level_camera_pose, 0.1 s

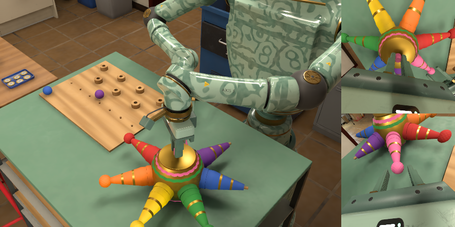R 23 775 864, -7 53 -84, -100 0 9, 51. L 6 688 650, -1 100 -1, -32 1 95, 16. Base. Camera 1700, -1 65 76, 100 2 0
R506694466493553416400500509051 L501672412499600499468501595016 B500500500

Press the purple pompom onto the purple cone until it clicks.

R504693472495556418402514516051 L501672413499600500468500595000
